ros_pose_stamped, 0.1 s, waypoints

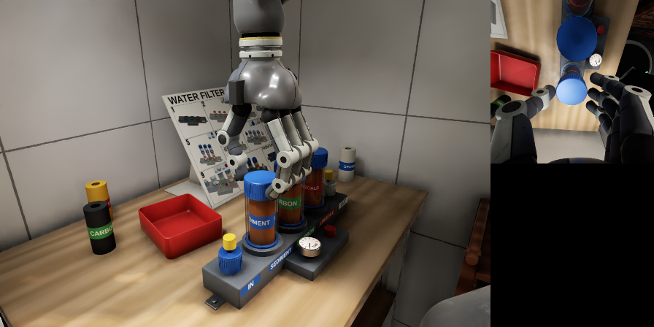R 473 146 895, 0 0 -100, -83 -56 0, 60, tips 0 -43 176, 30 40 178, 0 40 178, -30 40 178. Camera 41 310 1081, 90 -28 -34, -31 -95 -3
pose: {position: {x: 0.4731, y: 0.1464, z: 0.8947}, orientation: {x: 0.884, y: -0.468, z: 0.001, w: 0.001}}
gripper: {position: 0.0597}
thumb: {thumb_x: 0.0000, thumb_y: -0.0430, thumb_z: 0.1757}
index: {index_x: 0.0303, index_y: 0.0400, index_z: 0.1781}
middle: {middle_x: 0.0000, middle_y: 0.0400, middle_z: 0.1781}
ring: {ring_x: -0.0303, ring_y: 0.0400, ring_z: 0.1781}

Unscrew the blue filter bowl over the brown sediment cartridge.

pose: {position: {x: 0.4732, y: 0.1463, z: 0.8948}, orientation: {x: 0.885, y: -0.466, z: 0.001, w: 0.000}}
gripper: {position: 0.0494}
thumb: {thumb_x: 0.0000, thumb_y: -0.0395, thumb_z: 0.1763}
index: {index_x: 0.0303, index_y: 0.0338, index_z: 0.1781}
middle: {middle_x: 0.0000, middle_y: 0.0338, middle_z: 0.1781}
ring: {ring_x: -0.0303, ring_y: 0.0338, ring_z: 0.1781}
